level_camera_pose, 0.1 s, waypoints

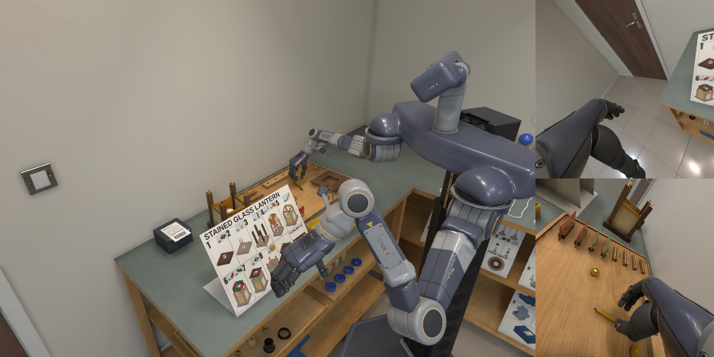R 119 895 1569, 0 100 0, -91 0 -42, 20, tips 15 29 125, 23 64 126, 6 65 126, -9 40 66, -21 39 60. L 48 600 582, 0 100 0, 97 0 26, 96, tips 15 12 123, 21 -106 124, 4 -106 125, -13 -107 122, -28 -104 102. Base. Camera 963, -2 49 87, 100 4 0
R530724642500600500409500458020t500500500i500500500m500500500r500500500l500500500 L512650396500600500597500526096t500500500i500500500m500500500r500500500l500500500 B500500500

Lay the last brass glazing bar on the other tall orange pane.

R530726642500600499409499458020t500501500i500499500l500501499 L512650395500600500597500526096
